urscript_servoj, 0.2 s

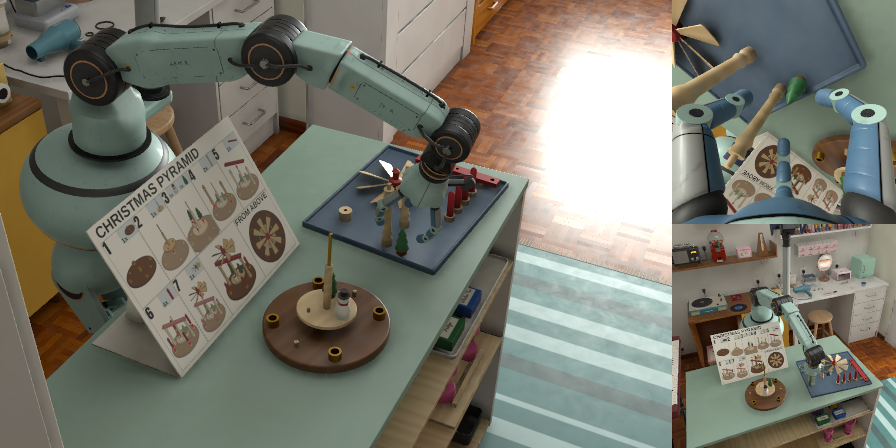R joints -6 64 44 9 88 82, 577 107 92, -39 12 -91, 18 -96 -20, 80, tips 0 -47 147, 42 24 147, -42 24 147. Torso joints 300. Base. Camera 1081 -1228 1114, -36 73 -59, 90 44 0
servoj([-0.1098, 1.1153, 0.7749, 0.1538, 1.5297, 1.4272])
rq_move(112)
set_thumb([0.000, -0.047, 0.147])
set_index([0.042, 0.024, 0.147])
set_middle([-0.042, 0.024, 0.147])
set_torso([0.300])
set_base([0.000, 0.000, 0.0000])

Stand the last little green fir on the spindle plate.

servoj([-0.1124, 1.1552, 0.7632, 0.1549, 1.5014, 1.4253])
rq_move(148)
set_thumb([0.000, -0.035, 0.147])
set_index([0.032, 0.018, 0.147])
set_middle([-0.031, 0.018, 0.147])
